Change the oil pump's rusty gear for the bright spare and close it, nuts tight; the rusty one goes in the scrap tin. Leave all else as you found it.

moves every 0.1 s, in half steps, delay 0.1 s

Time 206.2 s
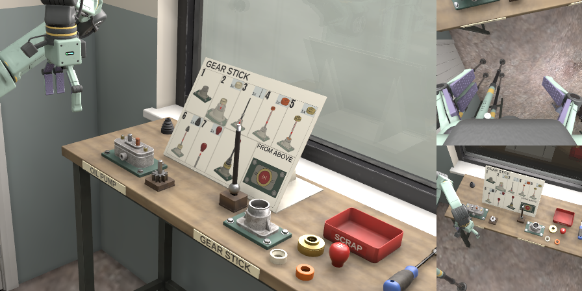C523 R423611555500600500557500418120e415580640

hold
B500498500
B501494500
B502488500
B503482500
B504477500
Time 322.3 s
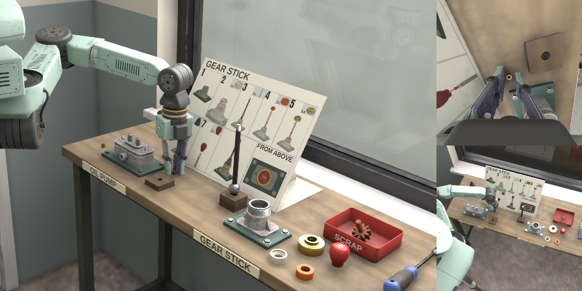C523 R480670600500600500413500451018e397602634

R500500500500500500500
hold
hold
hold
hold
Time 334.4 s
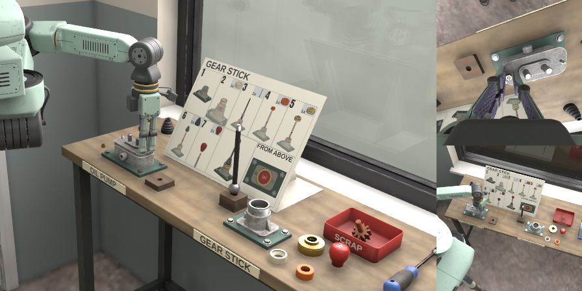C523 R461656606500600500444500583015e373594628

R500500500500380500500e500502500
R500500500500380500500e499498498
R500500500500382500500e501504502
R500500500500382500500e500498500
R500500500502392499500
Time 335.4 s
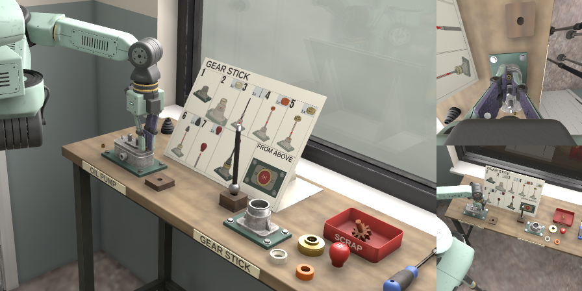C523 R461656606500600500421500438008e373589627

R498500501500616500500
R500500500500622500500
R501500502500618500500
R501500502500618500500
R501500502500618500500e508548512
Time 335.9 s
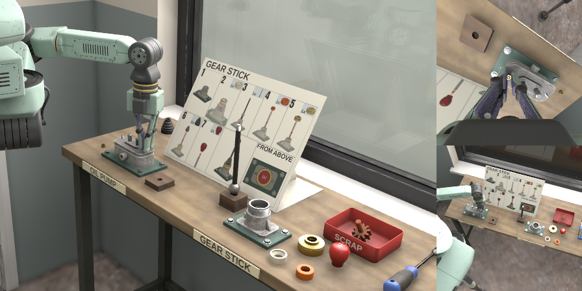C523 R461656606500600500407500537007e374601631

R500500500500620500500
R500500500500620500500e502508501
R500500500500618500500
R500500500500616500500e502500499
R500500500499614502500e502492499
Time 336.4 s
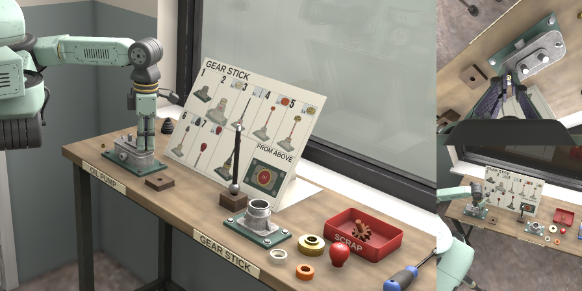C523 R461656606500600501493499600006e375609633

R500500500501608502500
R500500500500590500510e502506501
R499500498500542500508
R498500499500484500500
R499500498500432500500
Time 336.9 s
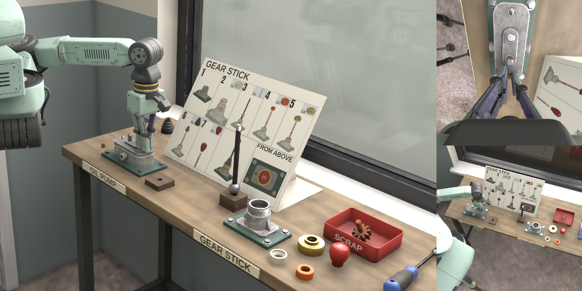C523 R461656606500600500568499574011e376608633

R500500500500398500500
R500500500500384500500
R500500500500380500500
R500500500500382500500
R500498500500380500500
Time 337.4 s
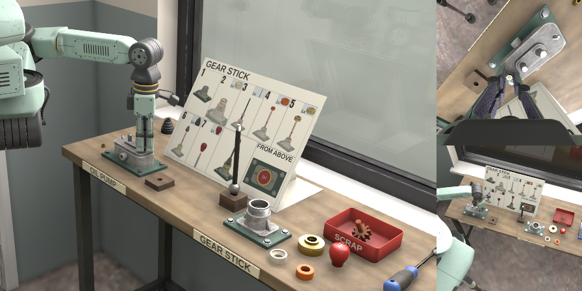C523 R461656606500600501486499599015e374599630

R498498501499382498500e495476489
R498500501499380498500e496488493
R500500500499382498500e496502499
R500500500500382500500e501494498
R500500500500380500500e502502501
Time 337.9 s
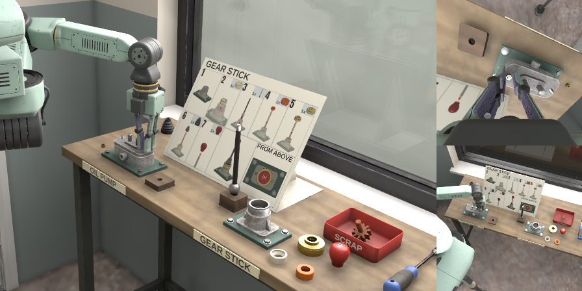C523 R461656606500600500405500531015e373593628

R500500500500382500500e502498499
R500500500500392500500
R500500500500410500486
R499500498500460500500
R498500499500518500500e497514505
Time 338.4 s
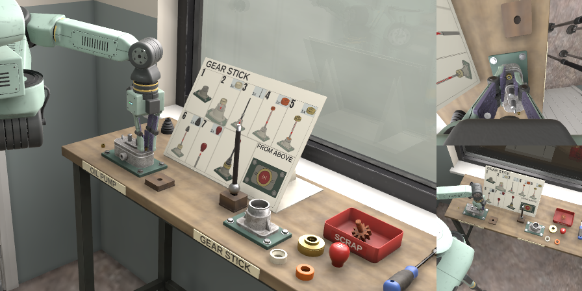C523 R461656606500600500424500435013e373588626

R498500501500568500500
R498500501500602500500
R500500500500616500500
R501500502500620500500
R501500502500622500500e509552516
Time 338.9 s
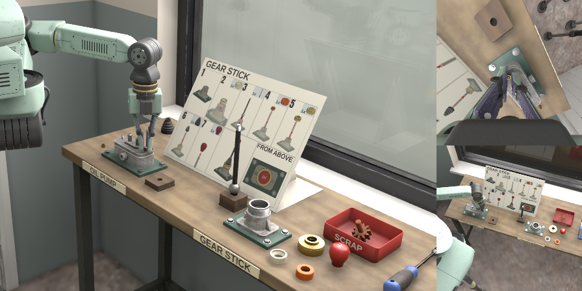C523 R461656606500600500400500492007e373596629

R501500502500620500500
R500500500500618500500
R500500500500616500500
R500500500500618500500e505514503
R500500500500618500500e506504500
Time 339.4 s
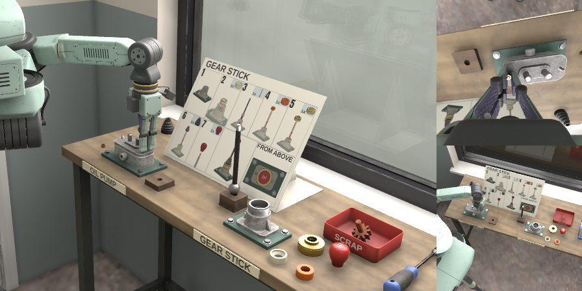C523 R461656606500600500450500587007e375608633

R500500500501618502500e505508503
R500500500501616502500e502494499
R500500500498606501500
R500500500498594501500
R500500500501556502500
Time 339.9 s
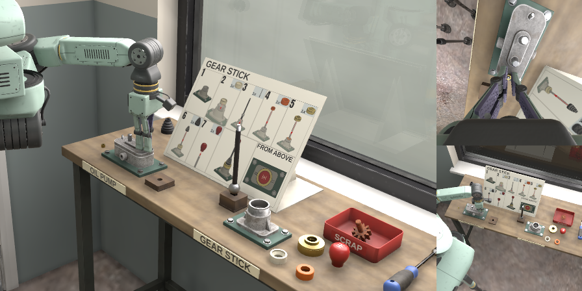C523 R461656606500600500553500585006e375609633

hold
hold
R500500500500500500500
R500500500500498500510
R498500499500484500508
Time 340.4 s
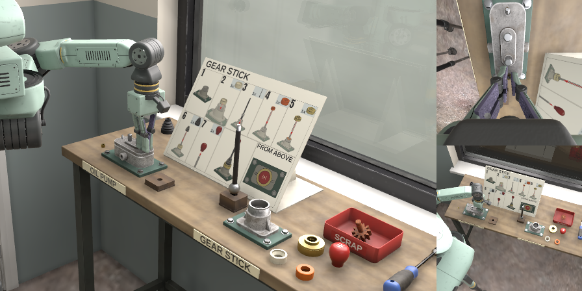C523 R461656606500600500572500569006e376611633

R498500499500462500500
R500500500500428500500
R500500500500398500500
R500500500500386500500
R500498500500382500500
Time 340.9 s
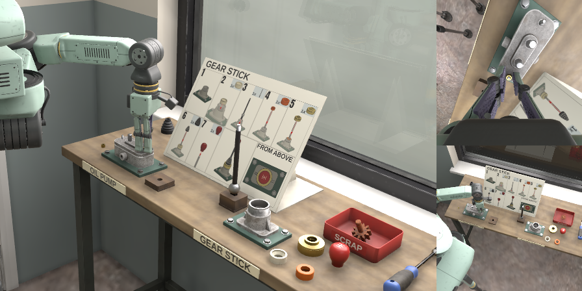C523 R461656606500600500518500598015e375606632

R500498500499382498500
R500500500501382498500
R499500498500382500500
R500500500500382500500e498482494
R500500500500380500500e499490496
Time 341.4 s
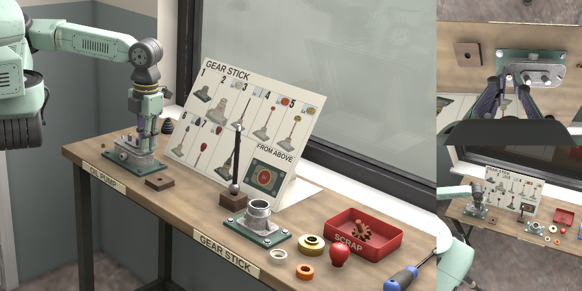C523 R461656606500600500420500560015e373593628

R500500500500382500500e499504502
R500500500500384500500e498498499
R500500500500384500500e499506502
R500500500500392500500e500500500
R500500500500410500486
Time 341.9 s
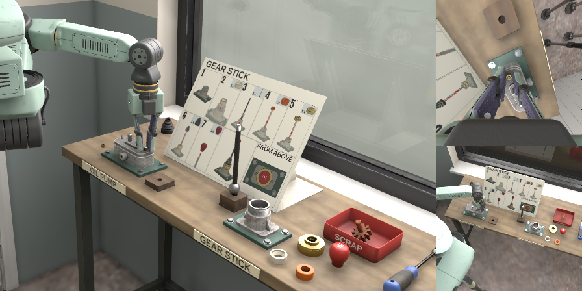C523 R461656606500600500410500457015e373593628

R499500498500460500500
R498498499500516500500
R498500501500568500500e500534513
R498500501500602500500
R498500501500616500500
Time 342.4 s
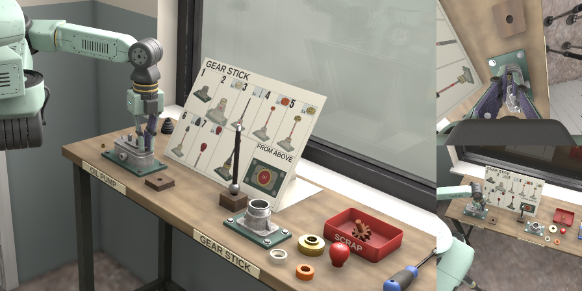C523 R461656606500600500408500461007e373594628

R500500500500620500500
R501500502500618500500
R501500502500616500500e508546512
R501500502500618500500
R500500500500618500500e503516503
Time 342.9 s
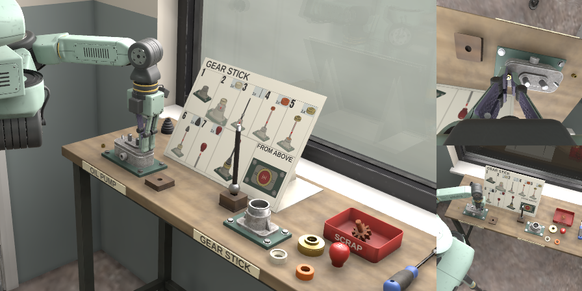C523 R461656606500600500424500565007e375606632

R500500500500618500500e500502500
R500500500498618501500
R500500500499620502500e500494500
R500500500500616500500
R500500500500608500500e502506501
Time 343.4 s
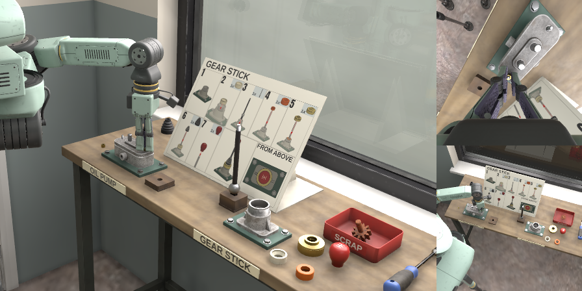C523 R461656606500600500525500597006e376609633

R500500500501590502510e499484498
R499500498500540500508
R498500499500484500500
R500500500500432500500
R500500500500398500500
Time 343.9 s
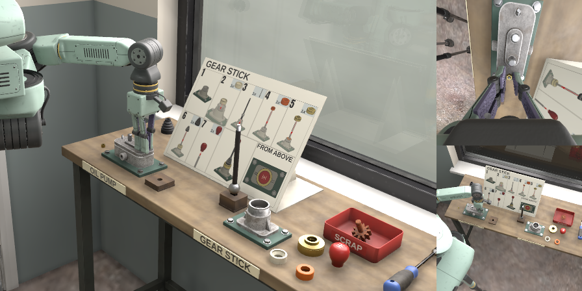C523 R461656606500600500557500582015e375607632

R500500500500384500500
R498500501500382500500
R500500500500380500500
R499500498500382500500e496462487
R500500500500380500500e496486495
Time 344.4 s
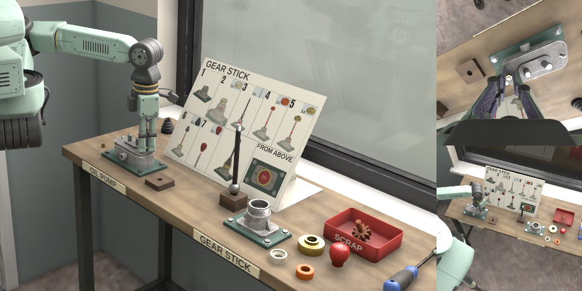C523 R461657606500600500454500589015e374595629

R500498500499382498500e497496497
R500498500500382500500e498502501
R500500500500380500500e500498500
R500500500500380500500e501504502
R500500500500384500500
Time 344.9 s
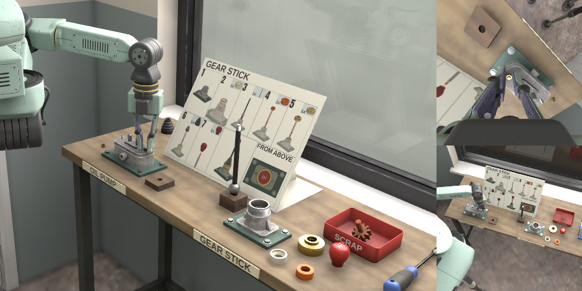C523 R461656606500600500400500498015e373593628

R500500500500390500500e501492496
R500500500500408500486e501506502
R500500500500460500500
R498500499500518500500
R498500499500570500500
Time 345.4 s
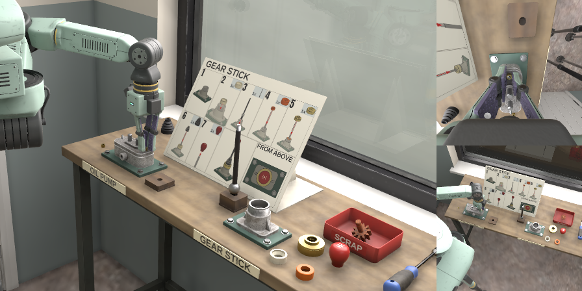C523 R461656606500600500424500435009e373592628

R498500501500602500500e505546515
R500500500500618500500
R500500500500618500500
R501500502500620500500
R501500502500618500500
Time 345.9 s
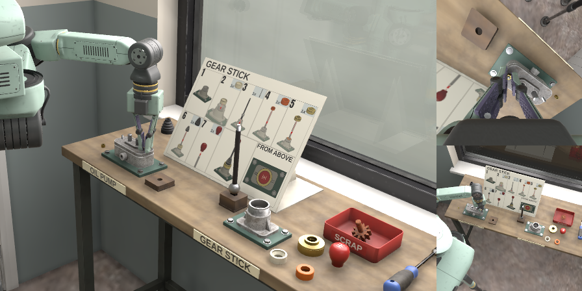C523 R461657606500600500404500526007e374603631

R501500502500618500500
R500500500500616500500e501508502
R500500500500618500500
R500500500500620500500e502500499
R500500500498618501500e498494499
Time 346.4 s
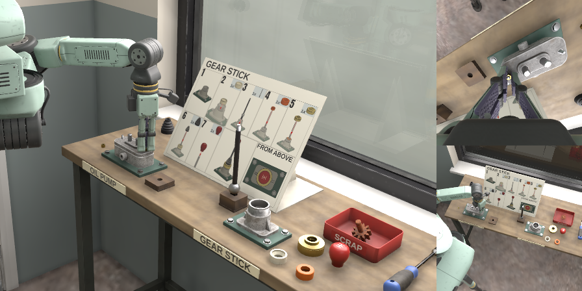C523 R461657606500600501481500598007e375609633

R500498500498616501500
R500498500500608500500e501492498
R500498500500592500500
R500498500501556502500
R500498500501520502500
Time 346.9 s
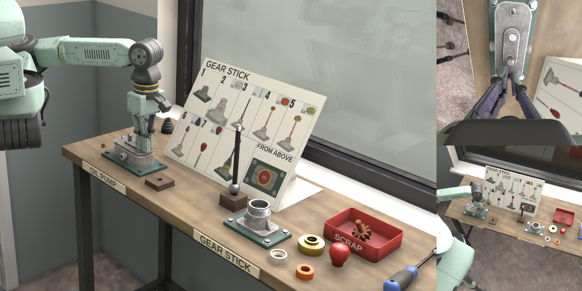C523 R461657606500600500570500572006e375608633

hold
R500498500500500500500
R500498500500496500510
R498498499500482500508
R498498499500464500500
R498500501500430500500
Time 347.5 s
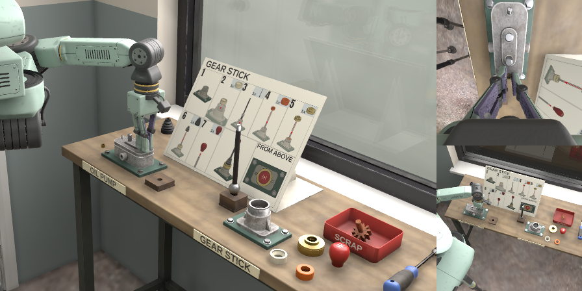C523 R461656606500600500568500573011e376608633

R500502500500398500500
R500500500500384500500
R500500500500380500500
R500500500500380500500
R500500500500382500500
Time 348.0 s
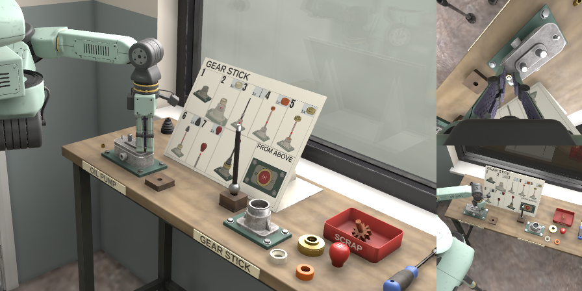C523 R461657606500600500485500599015e374599630

R500498500502382499500e500476492
R500498500502382499500e499488496
R500500500499382498500e500504500
R499500498499384498500e498500499
R499500498500384500500e500500500
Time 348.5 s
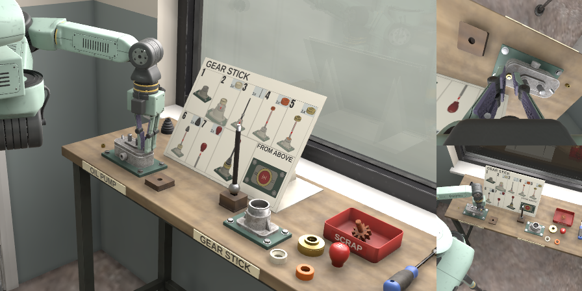C523 R461656606500600500405500530015e373593628

R500500500500384500500e501494498
R501500502500392500500
R498500501500406500486
R499500498500458500500
R499500498500518500500e500514506
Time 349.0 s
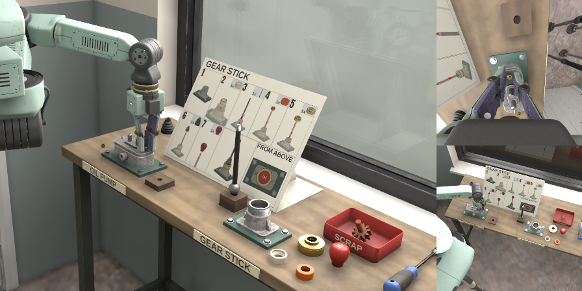C523 R461656606500600500424500435014e373588626

R498500501500570500500
R498500501500602500500
R498500501500614500500
R501500502498618501500
R501500502498618501500e509552516
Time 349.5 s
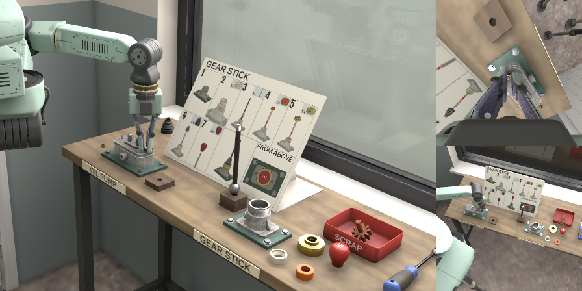C523 R461657606500600501400500494007e373596629

R501500502500616500500
R500500500500616500500
R500500500500620500500
R500498500500618500500e504522505
R500498500500618500500e502506501
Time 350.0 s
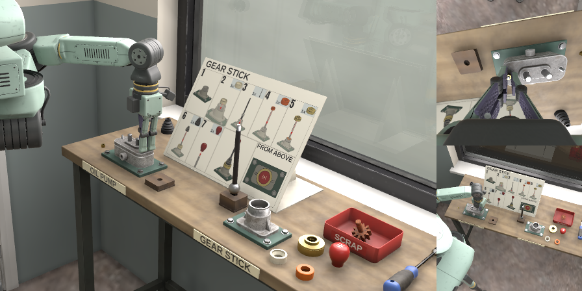C523 R461657606500600500450500587006e375608633

R500498500500620500500e504506501
R500498500500618500500e499492498
R500498500498608501500e499492498
R500498500498594501500
R500498500500556500500
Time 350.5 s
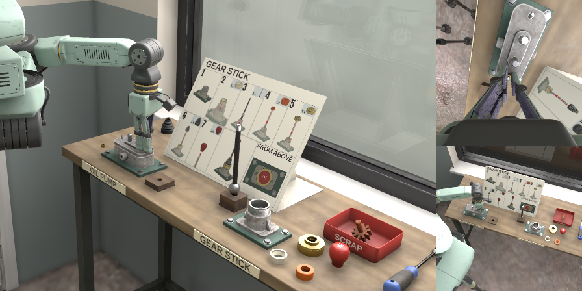C523 R461657606500600500553500585006e375608633

hold
hold
hold
R498498499500492500510
R498498499500476500508
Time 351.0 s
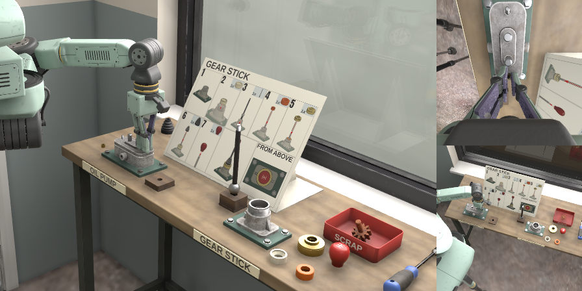C523 R461657606500600500572500569006e376610633

R498498499501438502500
R500500500500402500500
R500502500500386500500
R500500500500382500500
R500500500500384500500
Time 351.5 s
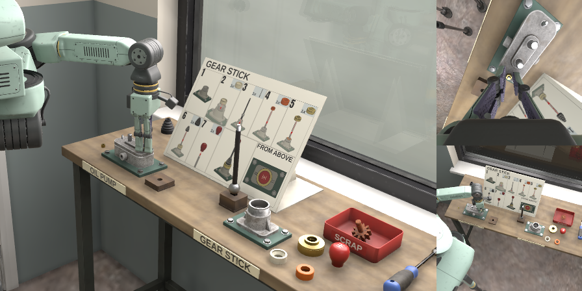C523 R461657606500600500514500599015e375603631

R500500500500380500500e494460487
R500498500500382500500
R500498500500386500500e498478492
R500500500500404500500e498502501
R500502500499430498486
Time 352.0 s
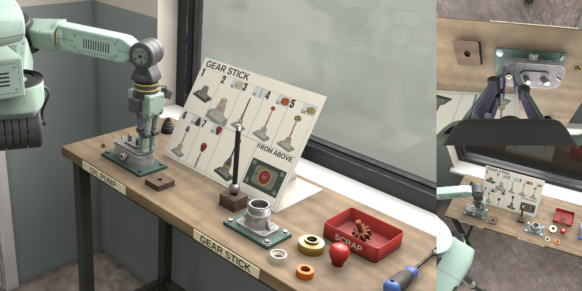C523 R461656606499600500419499558015e374593628

R500500500502460499500
hold
hold
hold
hold
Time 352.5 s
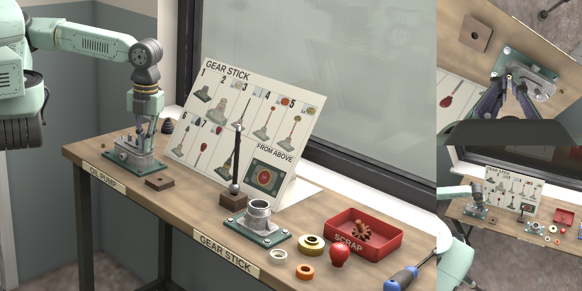C523 R461657606500600501404500528008e373592628

hold
hold
hold
hold
R500500500499508498500
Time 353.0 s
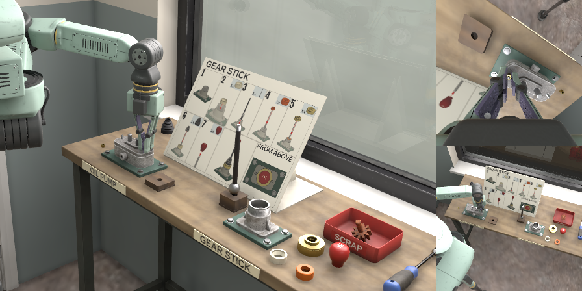C523 R461657606499600501404499528007e373592628

R500500500499520498500
R500500500500542500500
R500498500500560500500
R500498500498568501500
R500498500500570500500e503534511
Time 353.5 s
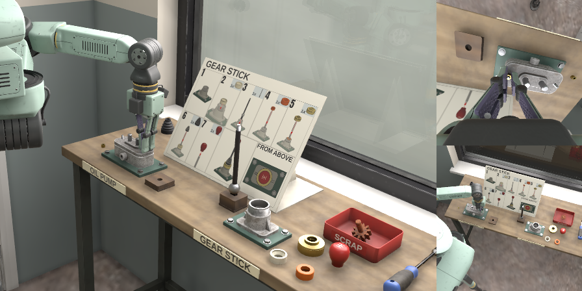C523 R461657606500600500419500559006e373595629

R500498500500572500500
R500500500500568500500
R500500500500550500500
R500500500500532500500
R500500500498516501500
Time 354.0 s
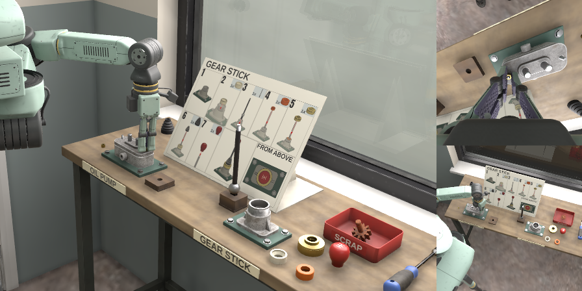C523 R461657606500600501462499592007e374603631

hold
R498500501500502500500
hold
R498500501500502500510
R500500500500502500507
hold
